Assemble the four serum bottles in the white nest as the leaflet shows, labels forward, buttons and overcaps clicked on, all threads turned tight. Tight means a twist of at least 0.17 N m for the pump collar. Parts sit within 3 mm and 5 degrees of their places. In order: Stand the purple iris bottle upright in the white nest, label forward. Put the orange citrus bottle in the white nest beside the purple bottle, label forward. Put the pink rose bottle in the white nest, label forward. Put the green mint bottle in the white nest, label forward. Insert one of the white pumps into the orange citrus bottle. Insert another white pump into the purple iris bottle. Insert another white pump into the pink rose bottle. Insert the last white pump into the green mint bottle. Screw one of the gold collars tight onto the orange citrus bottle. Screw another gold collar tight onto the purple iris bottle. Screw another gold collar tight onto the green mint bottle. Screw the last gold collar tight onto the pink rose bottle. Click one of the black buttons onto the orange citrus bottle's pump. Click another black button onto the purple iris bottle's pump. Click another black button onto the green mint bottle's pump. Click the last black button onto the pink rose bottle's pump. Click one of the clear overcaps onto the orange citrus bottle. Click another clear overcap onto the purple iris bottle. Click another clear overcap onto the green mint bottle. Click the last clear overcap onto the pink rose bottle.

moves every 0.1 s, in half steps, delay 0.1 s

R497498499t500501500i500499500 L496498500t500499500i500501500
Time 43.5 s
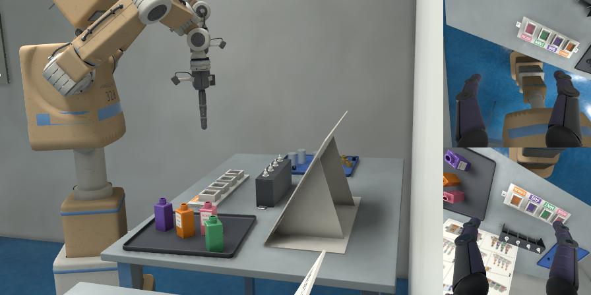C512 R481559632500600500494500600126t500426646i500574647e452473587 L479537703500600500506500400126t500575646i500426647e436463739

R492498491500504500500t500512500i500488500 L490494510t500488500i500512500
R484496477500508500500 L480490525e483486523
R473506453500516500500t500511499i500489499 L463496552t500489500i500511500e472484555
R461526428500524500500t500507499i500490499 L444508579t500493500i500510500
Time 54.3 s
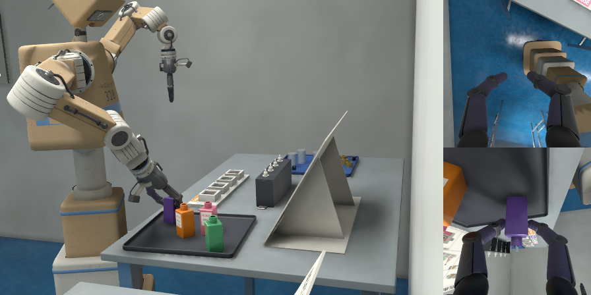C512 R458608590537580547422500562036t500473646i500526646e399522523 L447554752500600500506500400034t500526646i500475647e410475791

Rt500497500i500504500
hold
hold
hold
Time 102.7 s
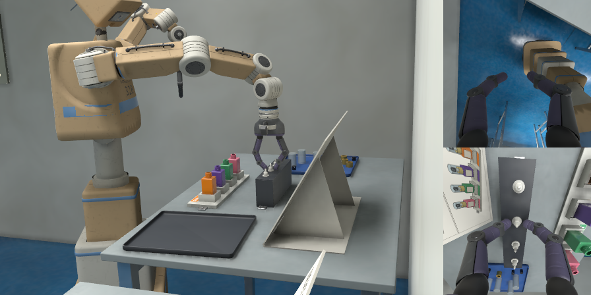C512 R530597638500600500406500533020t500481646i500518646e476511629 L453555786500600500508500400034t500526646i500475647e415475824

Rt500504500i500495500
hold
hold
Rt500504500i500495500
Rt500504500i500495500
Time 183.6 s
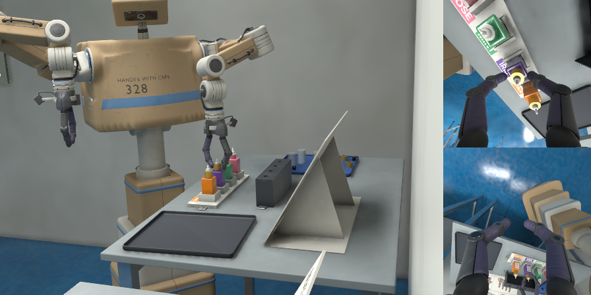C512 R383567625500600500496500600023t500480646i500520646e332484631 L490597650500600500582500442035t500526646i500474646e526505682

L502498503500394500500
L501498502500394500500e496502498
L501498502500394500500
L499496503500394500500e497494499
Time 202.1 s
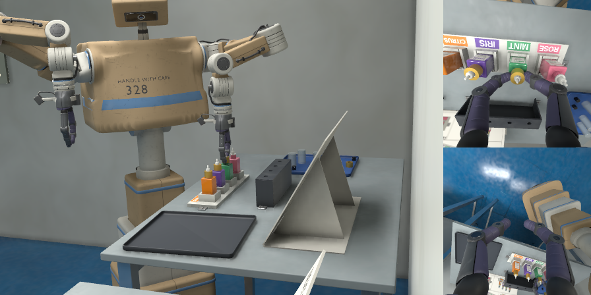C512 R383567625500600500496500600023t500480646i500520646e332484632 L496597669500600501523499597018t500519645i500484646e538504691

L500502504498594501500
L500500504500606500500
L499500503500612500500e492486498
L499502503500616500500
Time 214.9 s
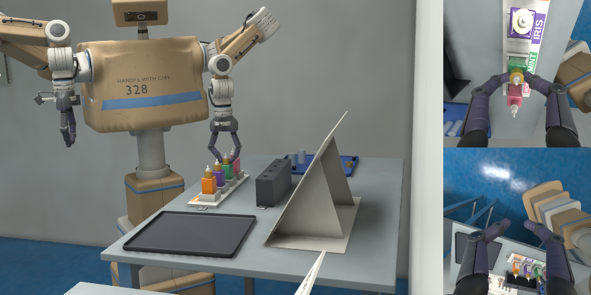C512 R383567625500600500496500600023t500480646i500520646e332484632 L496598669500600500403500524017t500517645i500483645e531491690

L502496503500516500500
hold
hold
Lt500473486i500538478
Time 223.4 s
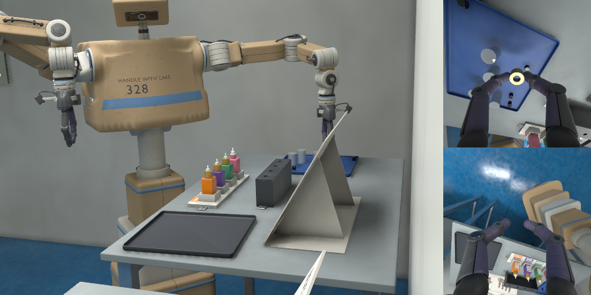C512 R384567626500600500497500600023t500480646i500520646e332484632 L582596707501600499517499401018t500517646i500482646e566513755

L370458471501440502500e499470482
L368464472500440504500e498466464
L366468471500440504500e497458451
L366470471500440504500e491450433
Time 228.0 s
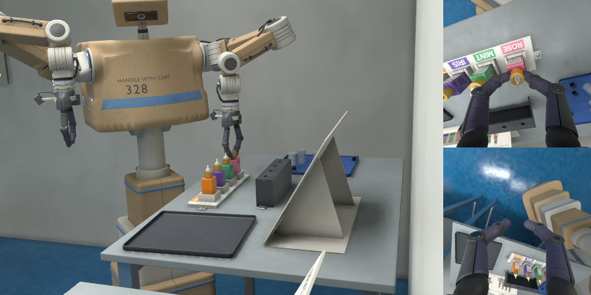C512 R383567625500600500496500600023t500480646i500520646e332484632 L503597688500600500562500578018t500518646i500483646e546499700

L501502502498612501500
L500500504500616500500e500500500
L499502503500616500500
L499502503500614500500
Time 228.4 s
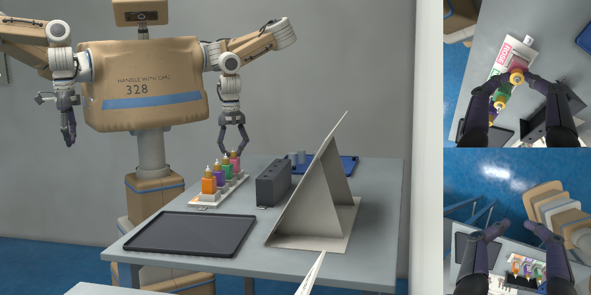C512 R384567625500600500496500600023t500480646i500520646e332484632 L503597688500600500599500510018t500518646i500483646e547499700

L499500503500616500500
L499502503500616500500e499500498
L499502503500616500500
L499500503500616500500
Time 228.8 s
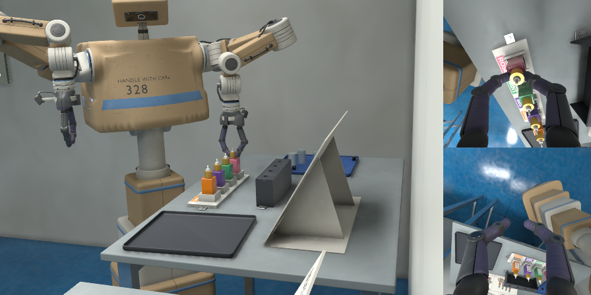C512 R384567625500600500496500600023t500480646i500520646e332484632 L503597688500600500568500427018t500518646i500483646e547499700

L499500503500616500500
L499502503500612500500e502502499
L499502503500616500500
L499500503500616500500
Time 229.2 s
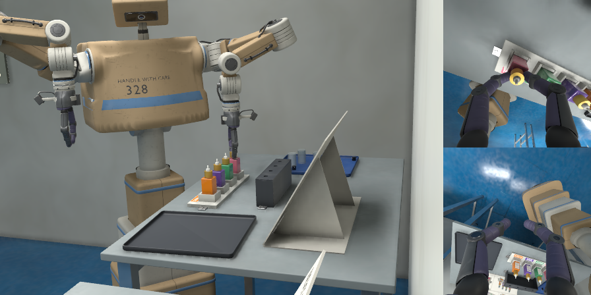C512 R384567625500600500496500600023t500480646i500520646e332484632 L503597688500600500493500400018t500517646i500483646e547500700

L499502503500616500500e498502497
L500502504500616500500
L500500504500614500500
L499502505500616500500
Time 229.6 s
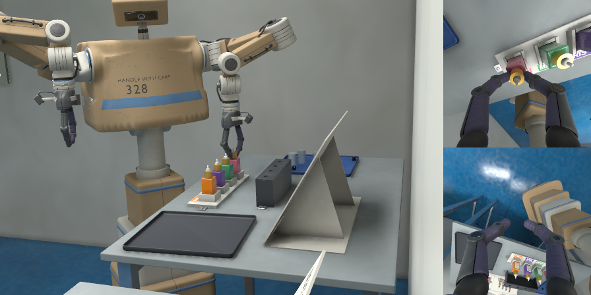C512 R384567625500600500496500600023t500480646i500520646e332484632 L503597688500600500422500437018t500518646i500483646e546500700

L500502504500616500500e500500500
L499500503500614500500
L500500504500614500500
L500502504500614500500
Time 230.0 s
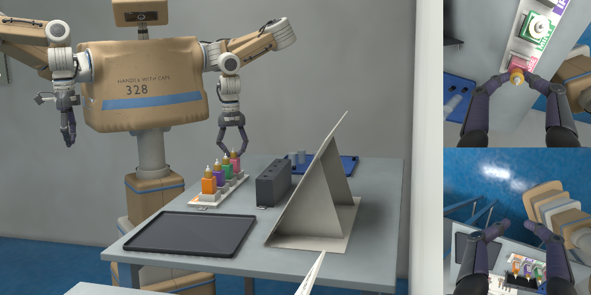C512 R383567625500600500496500600023t500480646i500520646e332484632 L503597688500600500400500504018t500517646i500482646e546499700

L500502504500616500500e499502498
L499502503500614500500
L499502503500604500500
L500500504500588500500
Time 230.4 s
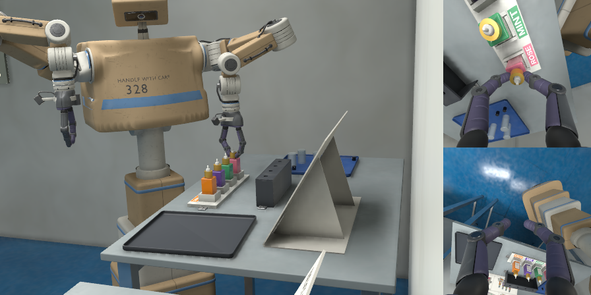C512 R384567625500600500496500600023t500480646i500520646e332484632 L503597688500600500440500580018t500517646i500483646e547500700

L500500504500554500500
hold
hold
hold
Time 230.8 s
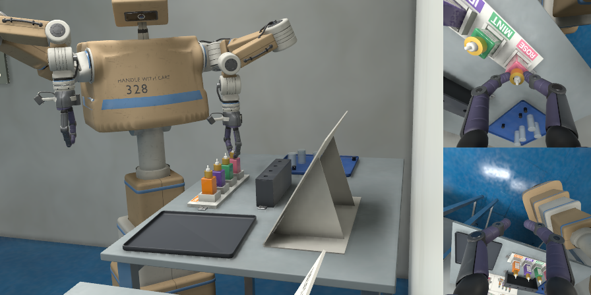C512 R384567625500600500496500600023t500480646i500520646e332484632 L503597688500600500460500592020t500518646i500482646e547500700

Lt500492497i500512496
Lt500501500i500501500
Lt500502500i500498500
L499500503500502500500t500504500i500496500
Lt500507500i500494500
Li500493500
Li500496500
hold
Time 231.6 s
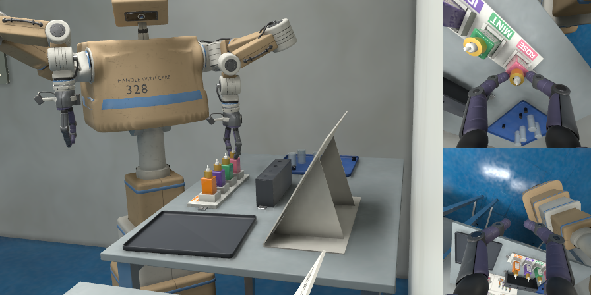C512 R384567625500600500496500600023t500480646i500520646e332484632 L503598688500600500461500592034t500525646i500475647e547500699

hold
hold
L499498503500482500500
L499498503500448500500
L501498502500418500500e495496499
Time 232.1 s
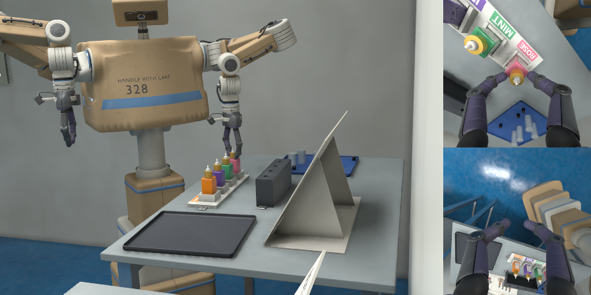C512 R384567625500600500496500600023t500480646i500520646e332484632 L503598688500600500452500588035t500526646i500474646e547500699

L501498502500400500500
L502498503500392500500
L500498504500386500500
L499498503500386500500e500498500
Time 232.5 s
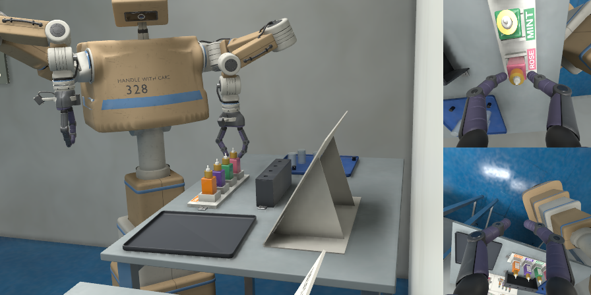C512 R384567625500600500496500600023t500480646i500520646e332484632 L503598688500600500403500523035t500526646i500474646e547500700

L499498503500388500500
L501496502500388500500
L501496502500388500500
L502498503499388498500e497496499
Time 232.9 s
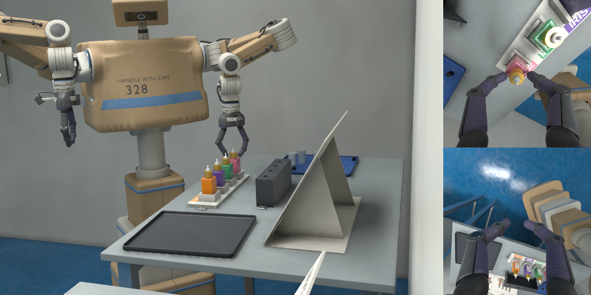C512 R384567625500600500496500600023t500480646i500520646e332484632 L503597688500600501411500454035t500526646i500474646e547500700

L500498504499386498500
L499498503500388500500
L499496503500386500500
L501498502500388500500e500496500
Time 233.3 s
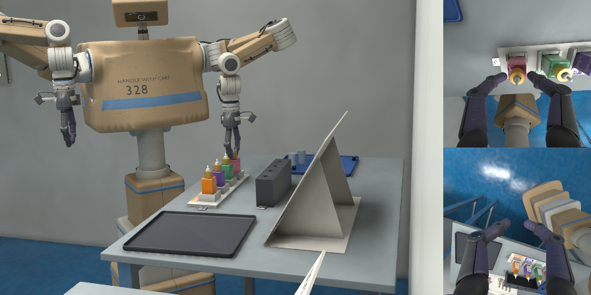C512 R384567625500600500496500600023t500480646i500520646e332484632 L503597688500600500484500401035t500526646i500474646e547500700

L499498503500386500500
L499498503500386500500
L499498503500388500500
L501498502500388500500e501498502
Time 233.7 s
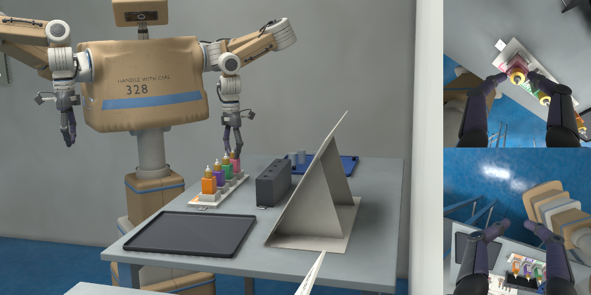C512 R384567625500600500496500600023t500480646i500520646e332484632 L503597688500600500561500420035t500526646i500474646e547500700

L499498503500386500500
L499496503500386500500
L499496503500386500500
L502498503500388500500e498496501
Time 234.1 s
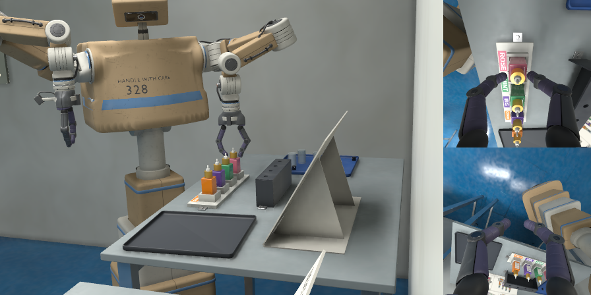C512 R384567625500600500496500600023t500480646i500520646e332484632 L503597688500600500600500491035t500526646i500474646e547500700

L502498503500386500500
L499496503500388500500
L499498503500388500500
L499498503500394500500e500498500
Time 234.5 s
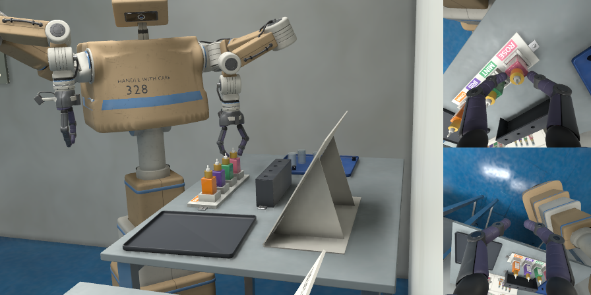C512 R384567625500600500496500600023t500480646i500520646e332484632 L503597688500600500581500559035t500526646i500474646e547499700

L501498502499404498500
L499496503499428498500
L499498503498466501500
hold
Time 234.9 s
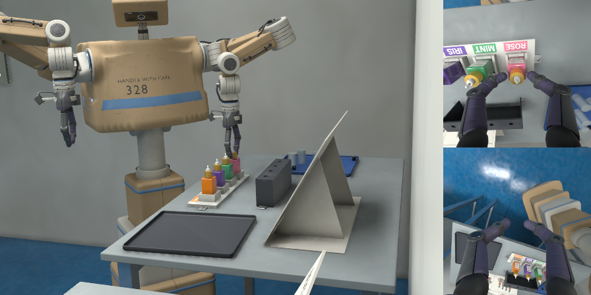C512 R384567625500600500496500600023t500480646i500520646e332484632 L503597688501600500534500594035t500526646i500474646e546499699

hold
L499498503500500500500
hold
hold
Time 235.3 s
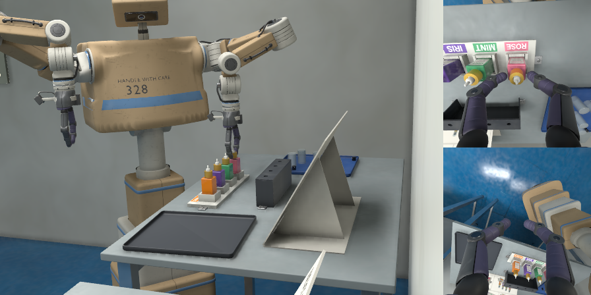C512 R384567625500600500496500600023t500480646i500520646e332484632 L503597688500600500533500594035t500526646i500474646e546499700

Lt500495500i500505500
hold
hold
Lt500495500i500505500
Li500505500
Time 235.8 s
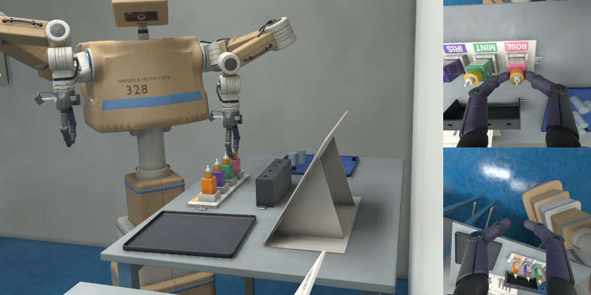C512 R384567625500600500496500600023t500480646i500520646e332484632 L503597688500600500533500594026t500522646i500479646e546499700

Lt500495500i500505500
Lt500498499i500504499
L501498502t500493497i500511496
Lt500489495i500518492
Lt500487495i500519492
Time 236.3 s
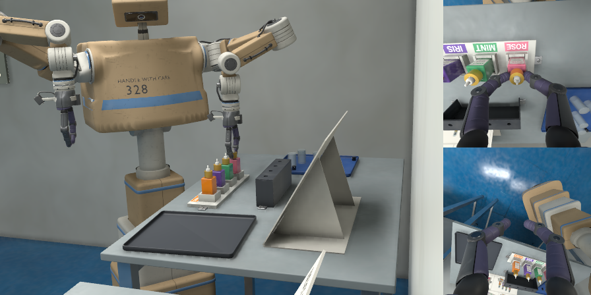C512 R384567625500600500496500600023t500480646i500520646e332484632 L503597688500600500533500594020t500519646i500482646e546499700

Lt500487495
hold
hold
L499496503500534500500
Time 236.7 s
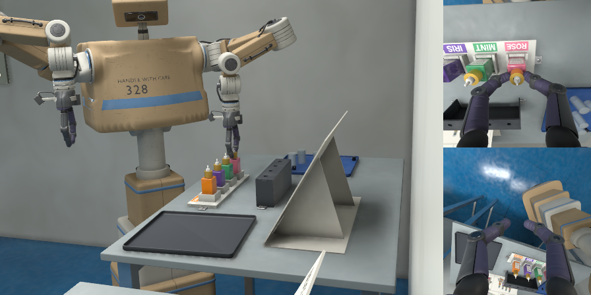C512 R384567625500600500496500600023t500480646i500520646e332484632 L503597688500600500533500594019t500518645i500482646e546499700

L499496503500570500500
L501498502500594500500e501498502
L502498503500608500500
L501498502500612500500
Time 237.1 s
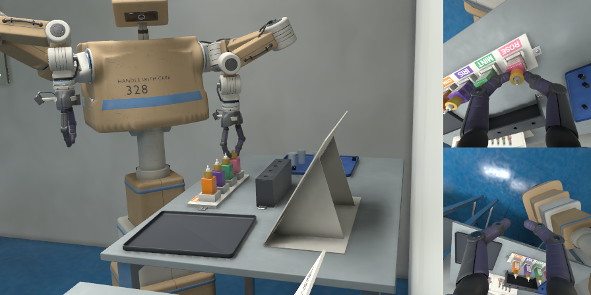C512 R384567625500600500496500600023t500480646i500520646e332484632 L503597688500600500582500558019t500518645i500482646e547499700

L499498503500612500500
L499498503499612498500e498498497
L499498503499616498500
L501498502500614500500
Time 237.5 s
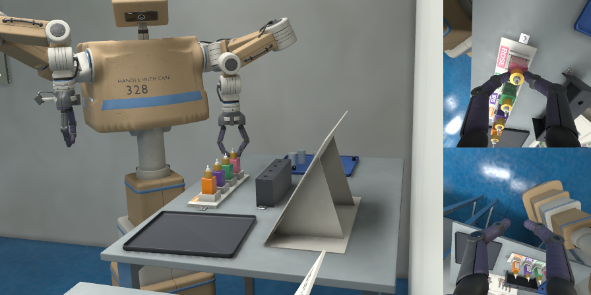C512 R384567625500600500496500600023t500480646i500520646e332484632 L503597688500600500599500489019t500518645i500482646e547500700

L501498502500612500500e501498502
L499498503500614500500
L499496503500614500500
L499496503500614500500
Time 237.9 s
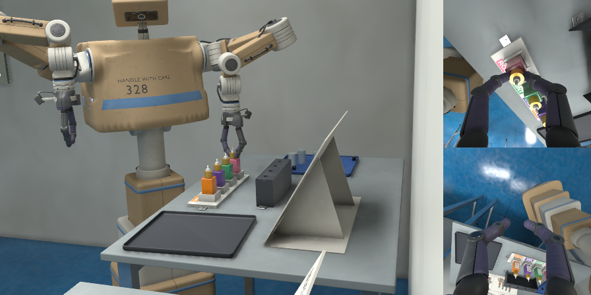C512 R384567625500600500496500600023t500480646i500520646e332484632 L503597688500600500552500414019t500518645i500482646e547500700

L499498503500614500500e500500500
L499498503500614500500
L501498502500614500500
L501498502500614500500
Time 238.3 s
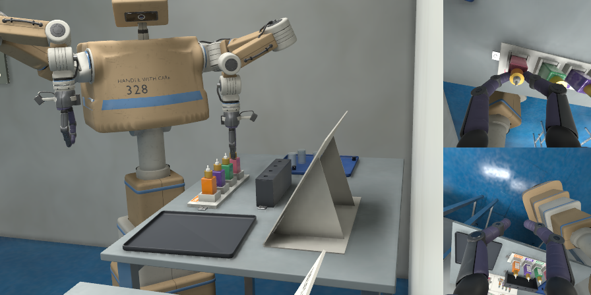C512 R384567625500600500496500600023t500480646i500520646e332484632 L503598688500600501472500404019t500518645i500482646e547500700

L499498503500612500500e496496498
L499498503498612501500
L499498503498612501500
L499498503500602500500
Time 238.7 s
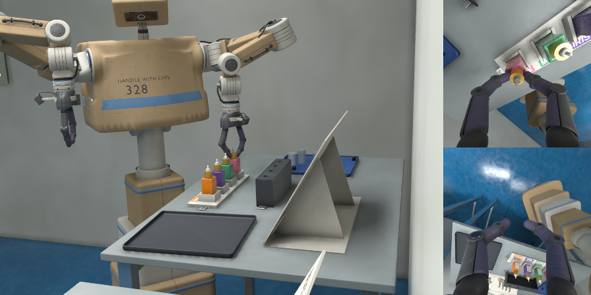C512 R384567625500600500496500600023t500480646i500520646e332484632 L503598688500600500411500454019t500518645i500482646e547500700

L499496503500586500500
L499496503500554500500
hold
hold
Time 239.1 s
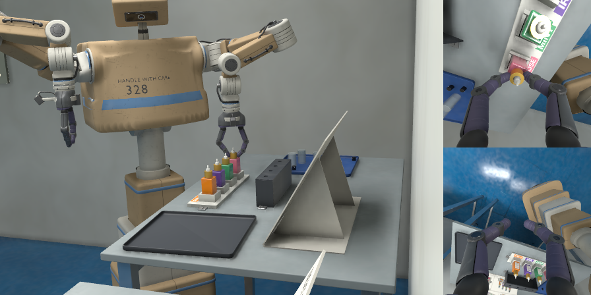C512 R384567625500600500496500600023t500480646i500520646e332484632 L503598688500600501400500493019t500518645i500482646e547500700

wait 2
Lt500484494i500524490
L499498503500506500500t500473486i500538478
L499498503500532500500t500465479i500548466e497494499
L499496503500554500500t500466479
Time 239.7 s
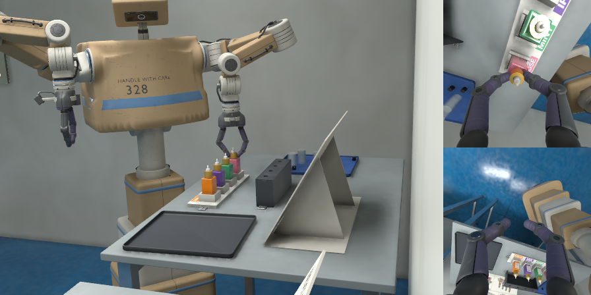C512 R384567625500600500496500600023t500480646i500520646e332484632 L503598688500600501400500497017t500517645i500483646e546500699

L500496504500544500500
Li500548466
hold
hold
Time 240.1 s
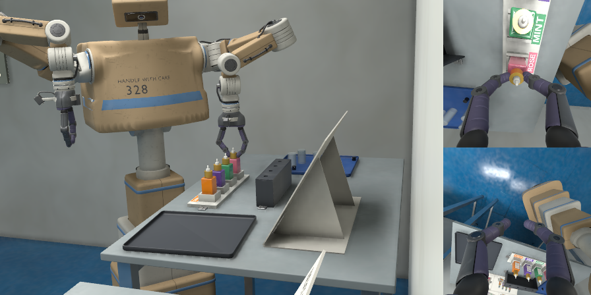C512 R384567625500600500496500600023t500480646i500520646e332484632 L503598688500600501402500520017t500516645i500483646e546500699

hold
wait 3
L499494503498518501500
L499494503498530501500
L500496504500524500500
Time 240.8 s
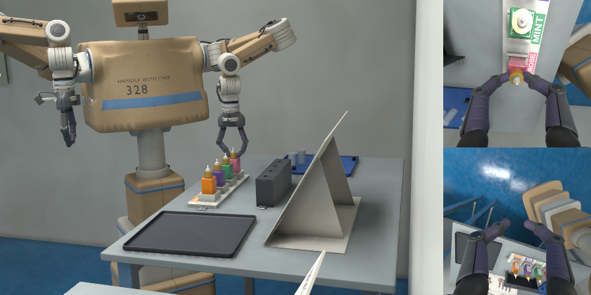C512 R384567625500600500496500600023t500480646i500520646e332484632 L503598688500600500404500526017t500516645i500482646e546500700

hold
hold
Lt500474487i500539477
Lt500491497i500515495
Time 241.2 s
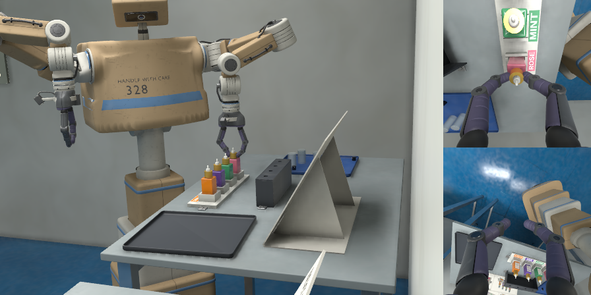C512 R384567625500600500496500600023t500480646i500520646e332484632 L503598688500600500406500533018t500517645i500482646e546500700

Lt500501500i500499500
Lt500503500i500497500
Lt500505500i500496500
Lt500508500i500493500
Lt500507500
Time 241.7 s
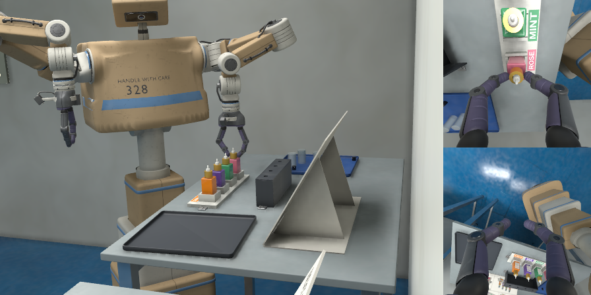C512 R384567625500600500496500600023t500480646i500520646e332484632 L503597688500600500406500534026t500521645i500478646e546500700

Li500496500
Lt500502501
hold
L501494502
L501476502
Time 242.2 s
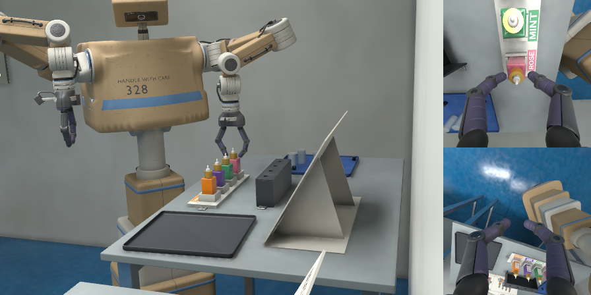C512 R384567625500600500496500600023t500480646i500520646e332484632 L503597688500600501406500534037t500527646i500473647e546500700

L502456503500496500500
L515444505500482500500
L535444508500464500500
L564460511500438500500e541476575
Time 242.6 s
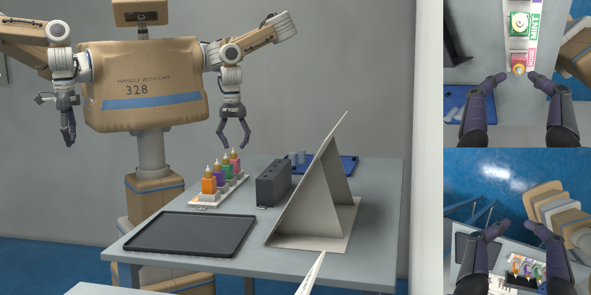C512 R383567625500600500496500600023t500480646i500520646e332484632 L505588688500600500403500526037t500527646i500473647e548494704

L592480516500418500500e551496593
L603498519500410500500
L607506521500404500500
L604510521501406497500
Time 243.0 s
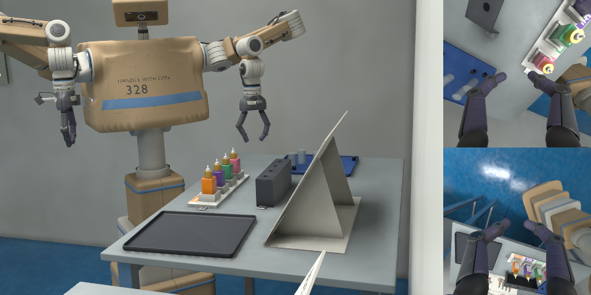C512 R384567625500600500496500600023t500480646i500520646e332484632 L524585691499600500406499467037t500527646i500473647e558493723

L604516521501408497500
L608520519501406497500
L606524520501404497500e513526555
L605526518501406497500
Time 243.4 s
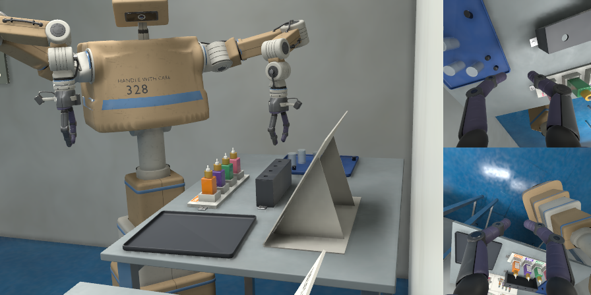C512 R384567626500600500496500600023t500480646i500520646e332484632 L546589695499600500449499414037t500527646i500473647e564501740

L603528519501406497500
L603532519501406497500
L601536518500408496500
L597542516500410496500
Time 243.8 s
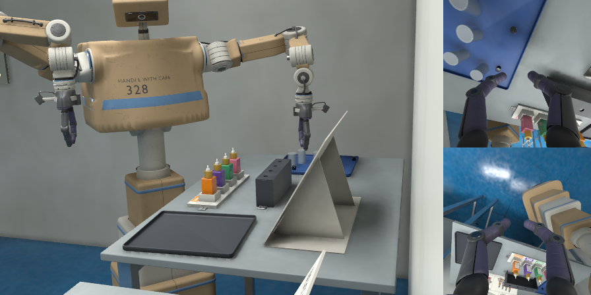C512 R384567626500600500496500600023t500480646i500520646e332484632 L568596699498600500515500401037t500527646i500473647e566506748

L584544514501420497500
L558540508501442497500
L533532504500464496500
L512516500500484496500
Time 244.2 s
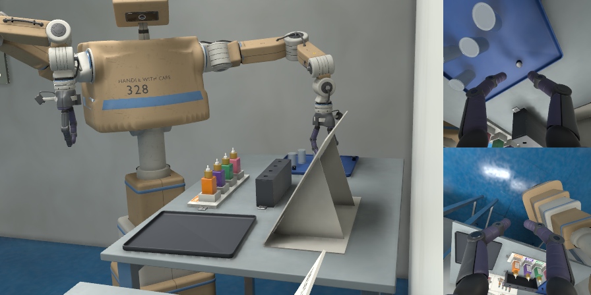C512 R384567626500600500496500600023t500480646i500520646e332484632 L583605701498600500561501421037t500527646i500473647e566511746

hold
L497498499499500498500
hold
L498500501t500494500i500505500
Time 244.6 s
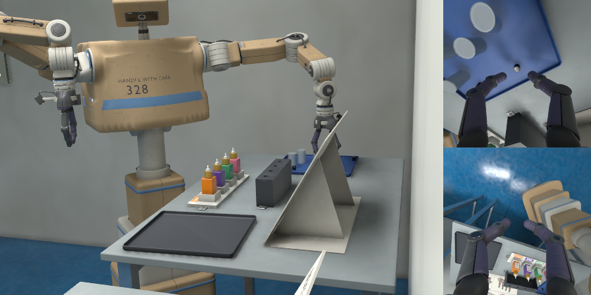C512 R384567626500600500496500600023t500480646i500520646e332484632 L584607701500600500565500424037t500527646i500473647e566512746

L496516500
L495534499i500505500
L496544500t500495499i500506499e501532486
L497544502t500489496i500516495
